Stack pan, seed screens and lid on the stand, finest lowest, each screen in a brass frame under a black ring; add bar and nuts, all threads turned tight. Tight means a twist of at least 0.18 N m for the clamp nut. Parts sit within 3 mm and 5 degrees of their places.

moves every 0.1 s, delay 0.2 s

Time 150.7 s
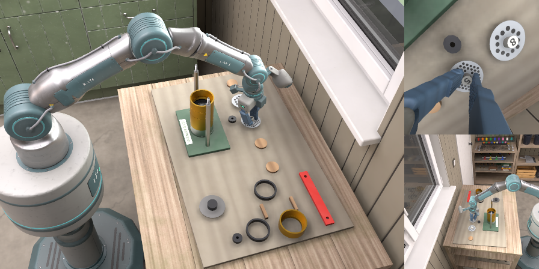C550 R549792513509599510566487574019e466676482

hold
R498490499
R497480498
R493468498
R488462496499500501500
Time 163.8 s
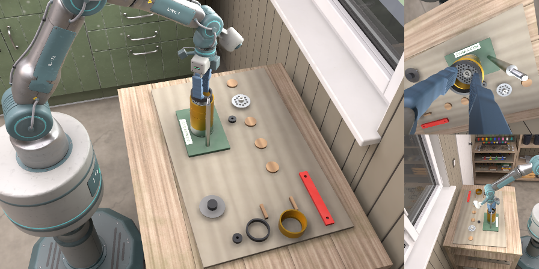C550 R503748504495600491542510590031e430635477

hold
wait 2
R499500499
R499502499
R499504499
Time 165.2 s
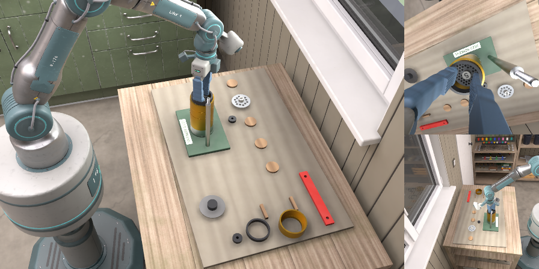C550 R503752505496600491542510590031e432636478

R499507498502500499500
R498508497503500499500
R498508497503500499500
R498507497504500499500
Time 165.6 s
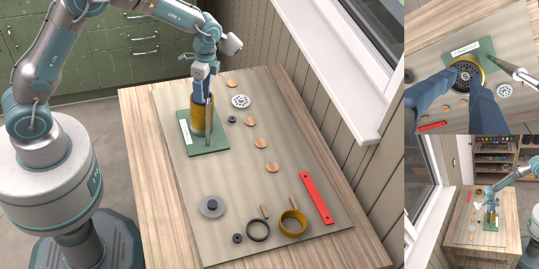C550 R504754505497600493542507591031e432636478

R498507498504500499500
R498508498503500499500
R498509498502500499500
R498510498502500499500
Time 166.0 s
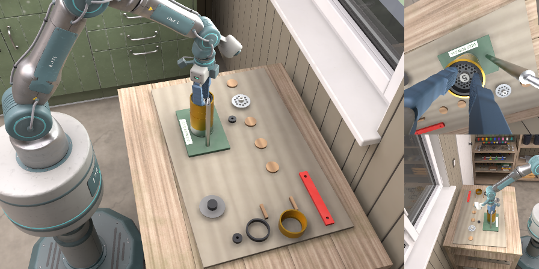C550 R503756505499600498542502591030e432636476

R498509498
hold
hold
hold
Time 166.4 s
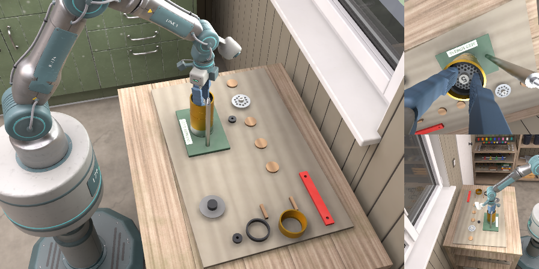C550 R504757505500600499542501591029e432636476

R498503498
R497500497501500500496
R497499497
hold
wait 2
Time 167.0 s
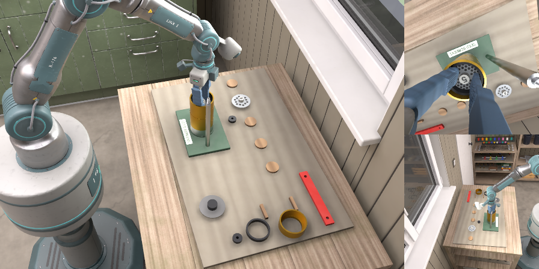C550 R503757504499600499542501591026e432636476

R498497499
R498494499
R499490498
R499486498
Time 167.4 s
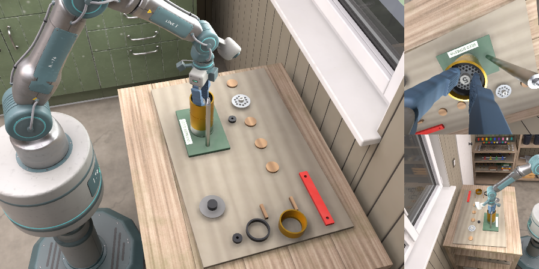C550 R503757504499600500542500591025e431635475

R499482498
R499478499
R502474498501501500500
R507472495501502500500
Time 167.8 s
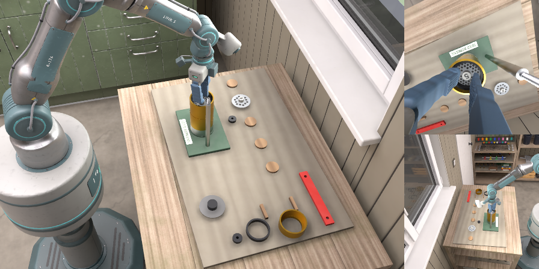C550 R503750504500600500542500591025e428633474

R517478489500505500500
R527486482500509500495
R536496474500512500500
R540503466500514499500
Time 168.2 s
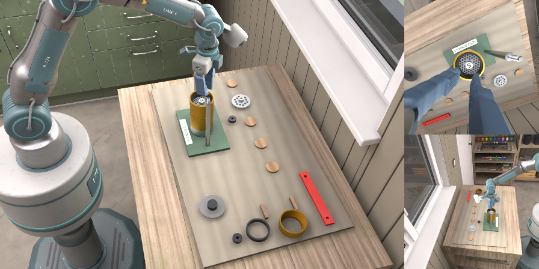C550 R508742501500600501547500588025e427632472

R538509459500514499500
R532511454501514499500
R527513451501514499500
R524515450500514498500
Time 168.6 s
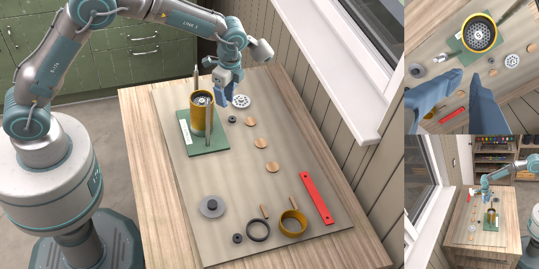C550 R525745484500600502565499576020e440639466

R522516450500513498500
R522516449500513498500
R522515449500513498500
R521516449500513499500
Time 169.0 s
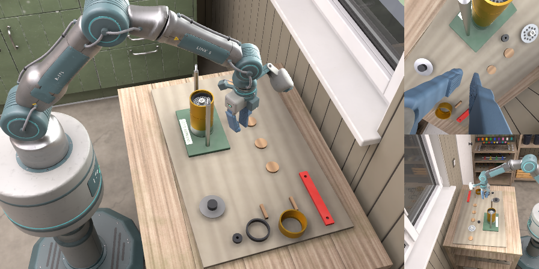C550 R534750466502600502577497564020e445644460

R521515449500513499500
R521516449500513498500
R521516449500513498500
R521516450500513499500
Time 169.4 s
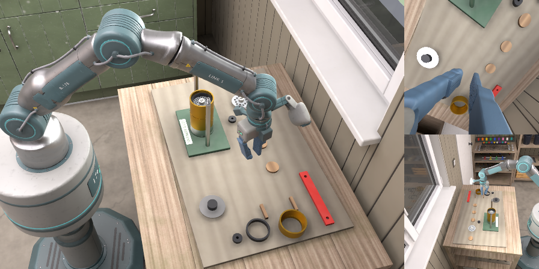C550 R544757444503600503588496548020e453652450

R521516450499513499500
R521518450499513499500
R520520451499513498500
R519522454499512499500
